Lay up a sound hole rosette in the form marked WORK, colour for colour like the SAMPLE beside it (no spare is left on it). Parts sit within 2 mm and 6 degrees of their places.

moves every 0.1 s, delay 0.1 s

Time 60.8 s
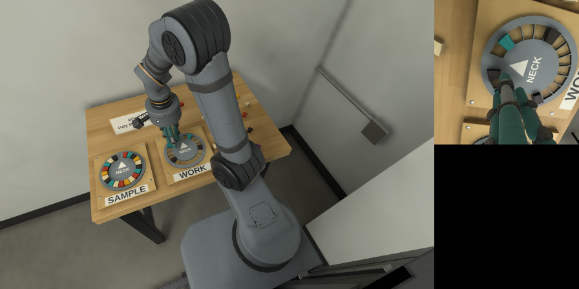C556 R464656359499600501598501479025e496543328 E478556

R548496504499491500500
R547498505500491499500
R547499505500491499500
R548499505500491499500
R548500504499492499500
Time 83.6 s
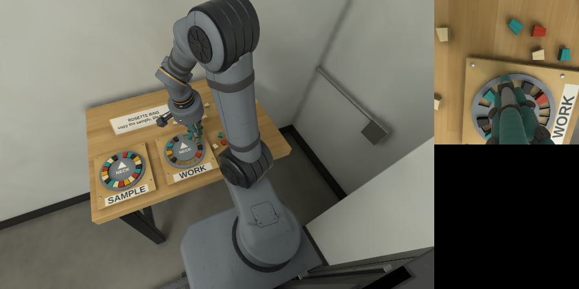C556 R484655365510599511595494469017e504541326 E478556

R499508500500500499500
R500509500
R500507500
R500504499
R500502499
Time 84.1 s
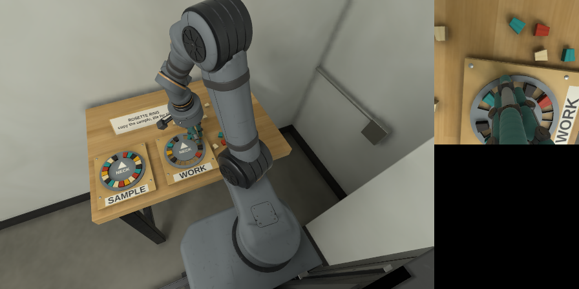C556 R483659365511599511595493469017e502542328 E478556

R499501499
R497501498499500501500
R497500498498500502500
R499500498497500503500
R500501499495500505500
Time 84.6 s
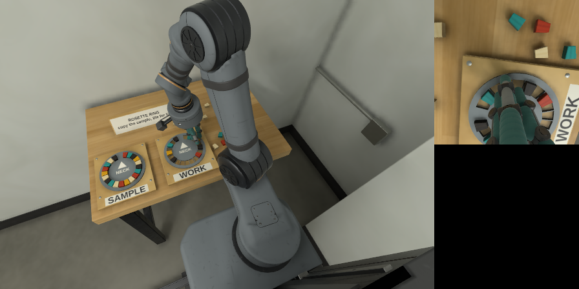C556 R482659364510599510595493469017e501542329 E478556

R501501501494500507500
R501501501494500507500
R500502501496500505500
R500503500
R500503500
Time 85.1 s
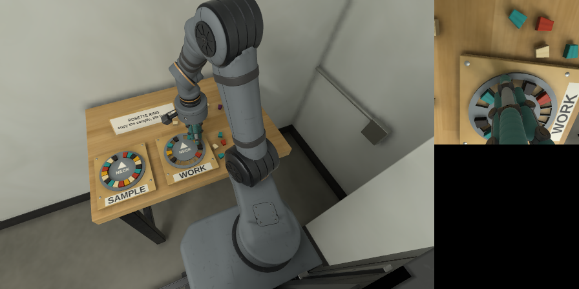C556 R483660364499600500595501469017e507543333 E478556

hold
hold
R500501500500500500510
R500501500500500500504
hold
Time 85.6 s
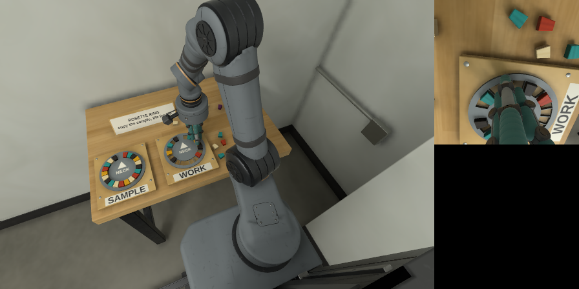C556 R483661364499600500595501469019e507543333 E478556

hold
hold
hold
R500495500
R501490500
R506490498500502500500
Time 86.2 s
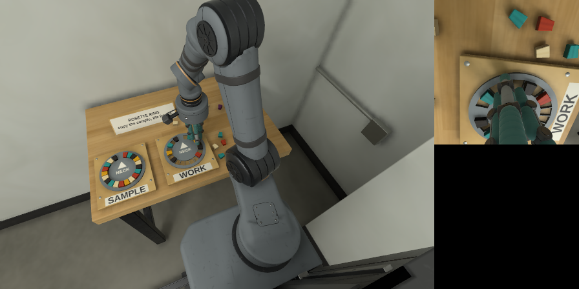C556 R483659364499600500595501469021e508542332 E478556

R514491497500503500521
R527493493500504499500
R539494490500505499500
R544496489499505500500
R544498489499505500500
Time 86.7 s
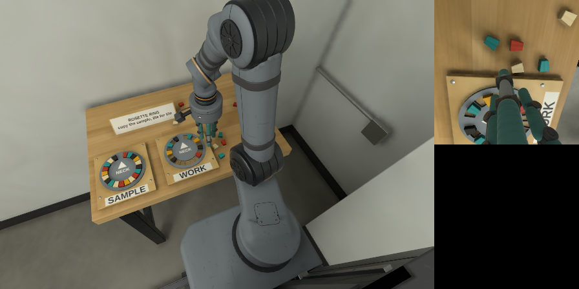C556 R497655361499600501593501462039e516539326 E478556

R543499488499505499500
R543500488500505499500e531498486
R542502489500505499500e537499491
R540503490499505499500e537501494
R530505492499504500500e527501498
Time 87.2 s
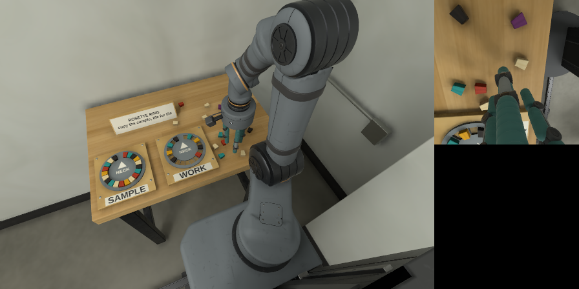C556 R522655354500600500588500453042e538538318 E478556

R517506495500503500500e516501501
R507504498500502500500
hold
hold
hold
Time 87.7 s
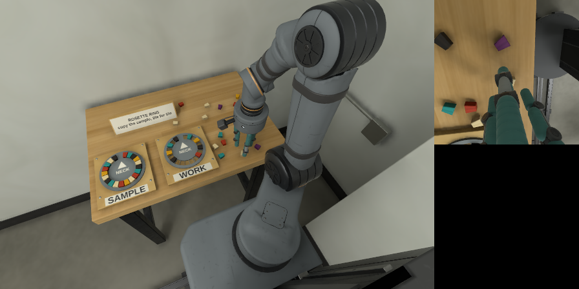C556 R527657353500600500587500450042e543538318 E478556

R499506497500500500488
R498512495
R499513496
R500512498
R500508499500500500500
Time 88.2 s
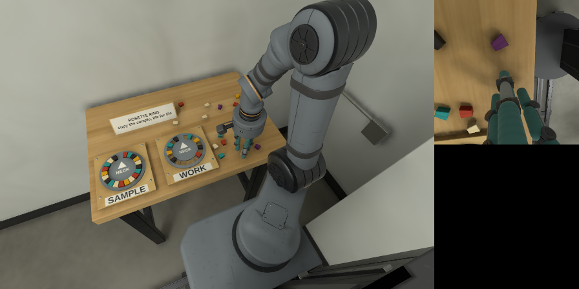C556 R526662351500600500587500450030e541539322 E478556

R500504500
hold
hold
hold
R500500500500500500483
hold
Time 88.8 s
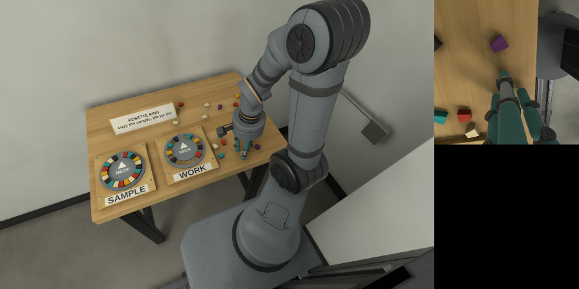C556 R526663351500600500587500450030e541540323 E478556

hold
hold
hold
hold
R500501500500500500494
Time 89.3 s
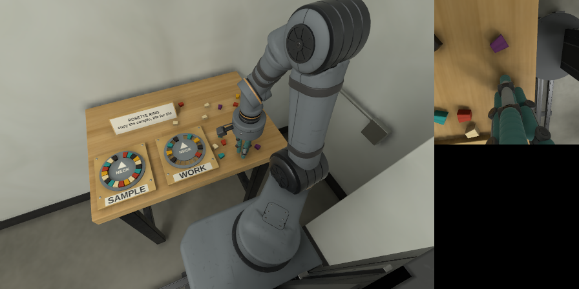C556 R526663351500600500587500450017e541540323 E478556

hold
hold
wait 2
R500495500e507501495
R499489500
R496486499499500501500
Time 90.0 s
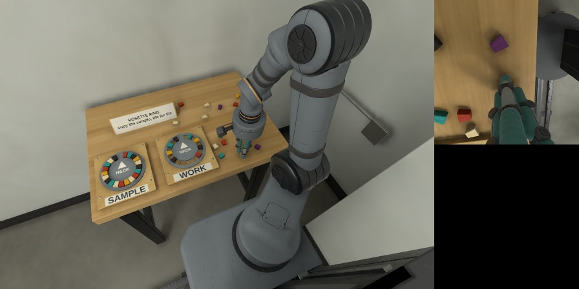C556 R527663351500600500587500450017e543540322 E478556

R490485498498501501500
R476485496497502500500e497500495
R462485492496502500500e489502500
R455489490496501500500
R453493490496501500500
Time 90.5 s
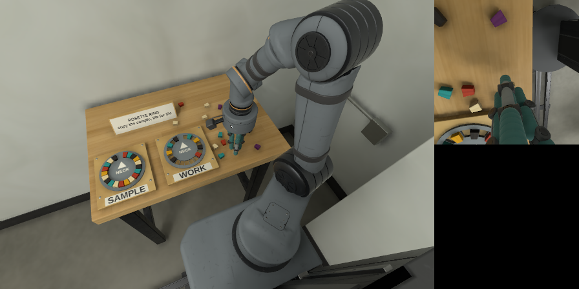C556 R516654349500600497586498448017e542539318 E478556

R453497490497502501500
R453498489497502501500
R453500489497502501500
R453502490497501501500
R454503490496501501500
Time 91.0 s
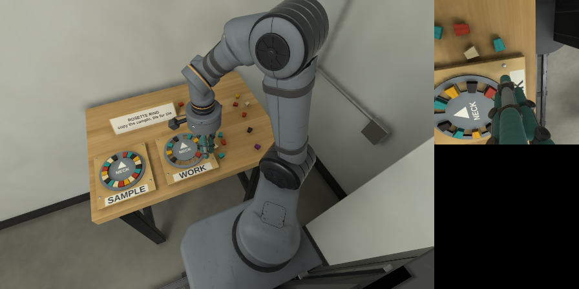C556 R488652343500599490584495446017e522541324 E478556

R458504491496502501500
R469506494497502501500
R481506496
R492503498
R499501499500500501500
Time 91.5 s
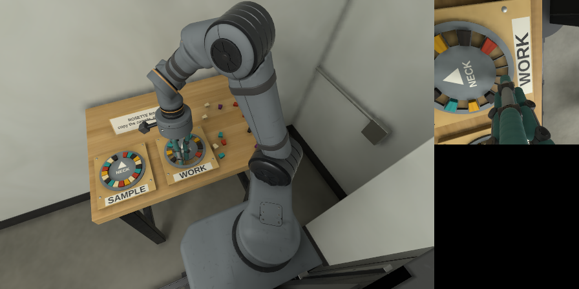C556 R471655339499599485583492444017e511544327 E478556

hold
hold
R500504500
R500509500
R500510500
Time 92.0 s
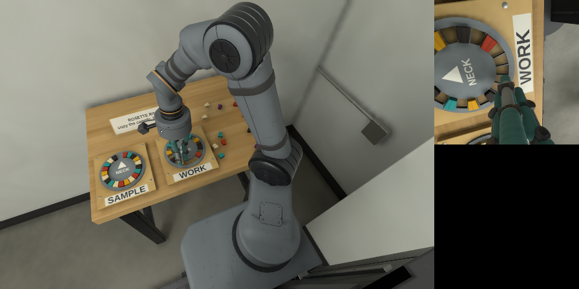C556 R471655339498599485583493444017e510545327 E478556

R500507501500500501500
R500504501
R500502501
R500501502
R500500503
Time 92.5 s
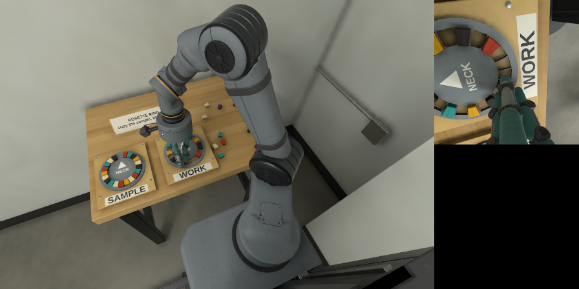C556 R471659340498599484583493444017e509546329 E478556

R500500503502500500500
R500500502505500500500
R500501500508500499500
R500501500509500499500
R500501500508500499500
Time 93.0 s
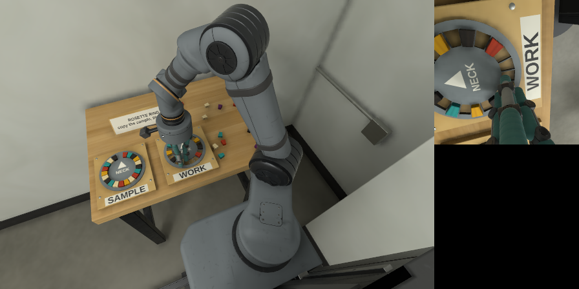C556 R471659341499600493583497444017e509544325 E478556

R500501500505500499500
R500502500503500500500
R500503500
hold
hold
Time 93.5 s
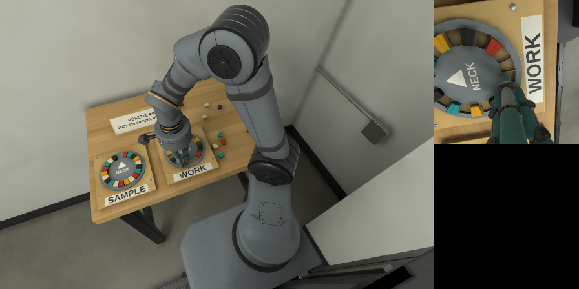C556 R471660340499600501582501443017e509544323 E478556

R500501500
hold
R500501500500500500510
R500501500499500500505
hold
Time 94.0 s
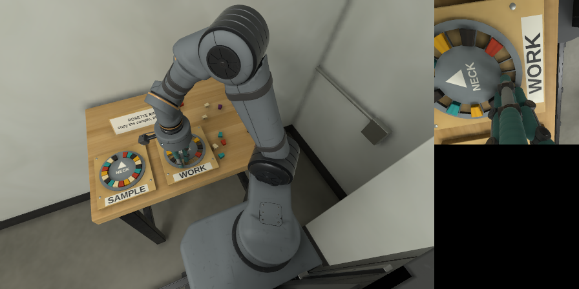C556 R471660340499600500582501443022e509544323 E478556

R500500500500500500500
hold
hold
R500495500
R500491501
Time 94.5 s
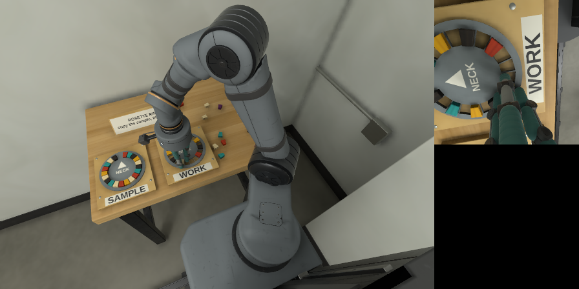C556 R471660340499600500582501443022e509544323 E478556

R501492503500503500500
R504495506500507500520
R512495519500513500500
R521494533500517500500
R526495541500518500500
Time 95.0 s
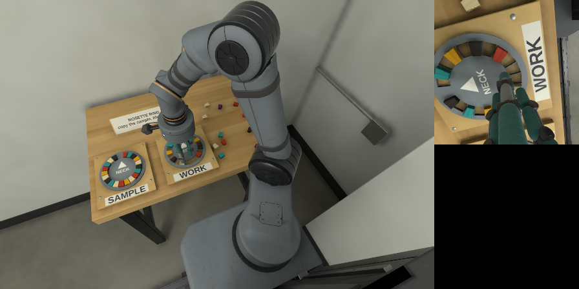C556 R476656348499600500571501430034e514543325 E478556

R528497544500517499500
R529498546500516499500
R529498546500515500500
R529499546501515500500
R529499546501514499500e513510522
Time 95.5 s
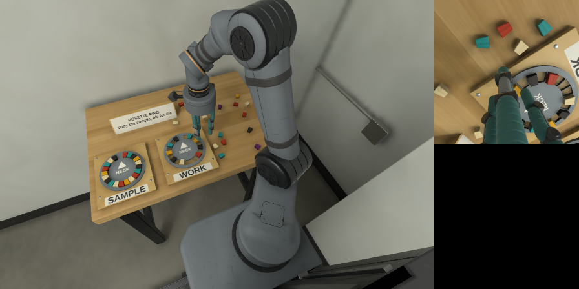C556 R490654371499600499549500413042e520545334 E478556

R529499546501514499500
R529500546501514500500
R528500546501515500500
R528500546501515499500
R528501546501515499500
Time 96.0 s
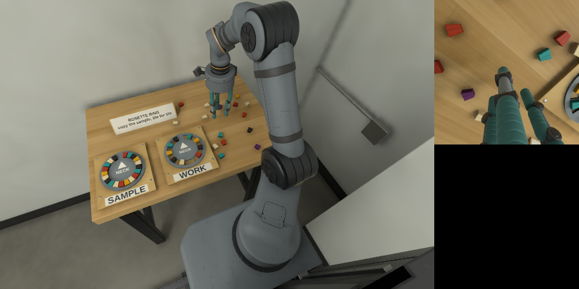C556 R508654398499600499520499402042e528553351 E478556

R528502546501515499500
R529502546501516500500
R528502545501516500500
R526503541502517499500
R521504534502517499500
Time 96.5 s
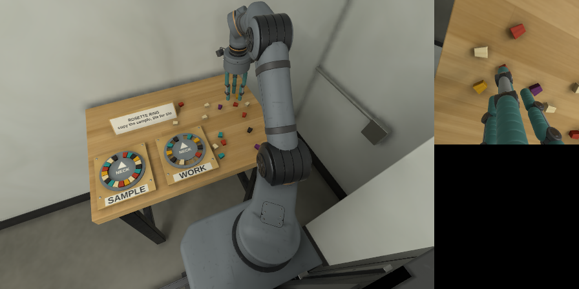C556 R522655421499600499493499400042e531563364 E478556

R512504522501513499500
R505503510501508499500
R500501504
R500500501501501500500
hold
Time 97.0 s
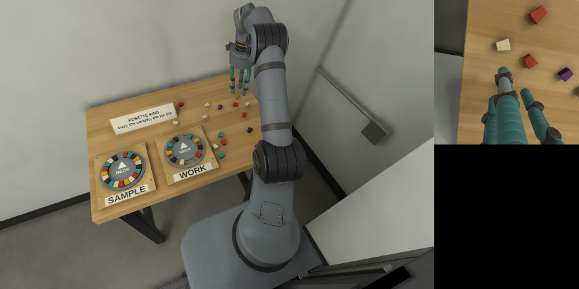C556 R527657429500600500475500403042e533571372 E478556

hold
R498506501500499500488
R496512502
R497514502
R499512501
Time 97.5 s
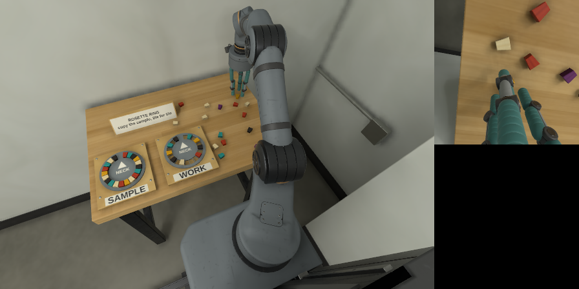C556 R526661429500600500476500403030e532573373 E478556

R500509499
R500505500
hold
hold
R501499500500500500483
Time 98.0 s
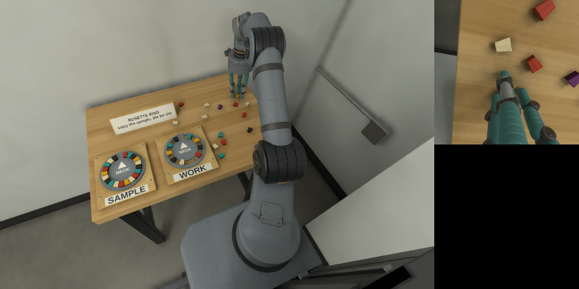C556 R526663429500600500476500403030e532574373 E478556

hold
R500500500
hold
hold
hold
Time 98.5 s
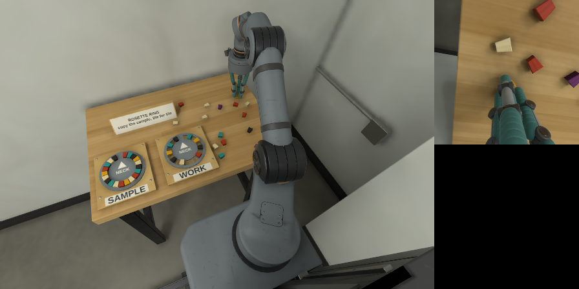C556 R526663429500600500476500403017e532574373 E478556

hold
R500500500500500500505
hold
hold
R500500500500500500504
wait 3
R500495500
R500490500500499500500
R500490499500494500500
R499492497500488500500
R495492492499478500500
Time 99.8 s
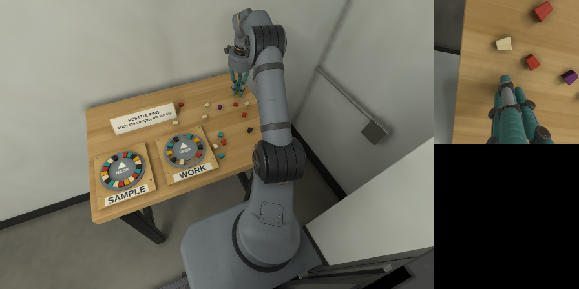C556 R526660429500600500480500402017e532572372 E478556

R492490486498469500500
R490491480498466499500e499488487
R488492477498466500500e499486484
R487493474497466501500
R485494472497466501500
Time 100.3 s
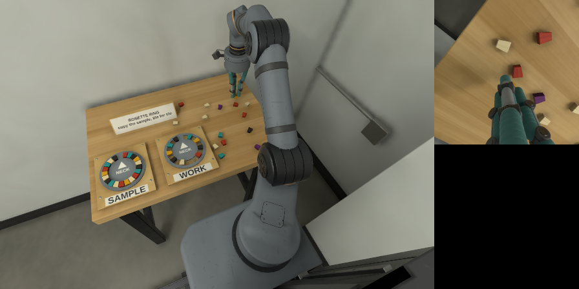C556 R522655421501600499534498406017e531566366 E478556

R484496470497465500500
R484496469497465500500
R484497468497466501500
R483497467497466501500
R483498467497466501500
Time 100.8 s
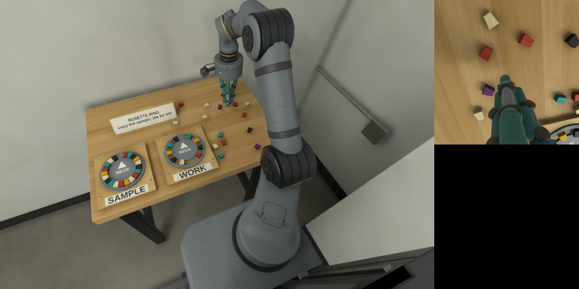C556 R512653403503600496588496453017e528555353 E478556

R483498467497466502500
R482499466496466502500
R482499466496466502500
R482499466497466502500
R483500466497466502500
